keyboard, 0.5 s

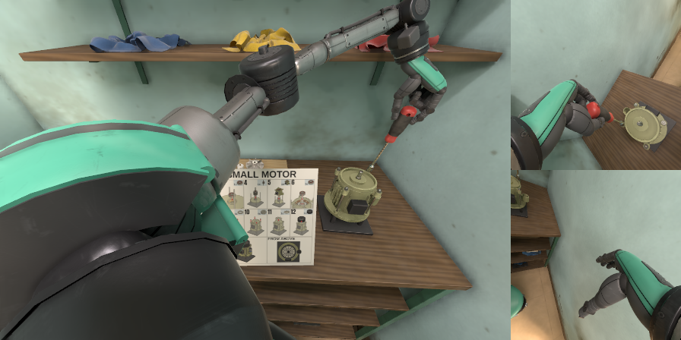R 420 106 -261, 0 100 0, 76 0 66, 96, tips 15 -12 123, 21 106 124, 4 106 125, -13 107 122, -28 104 102. L 384 195 450, -4 100 8, -87 -7 49, 14, tips 14 -27 124, 15 -67 125, 7 -45 63, -10 -43 56, -22 -42 51. Base. Head 57 39. Camera 587, 0 63 78, 100 1 0

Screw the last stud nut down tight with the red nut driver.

L> a1 r3 s1 q38 l7 x14
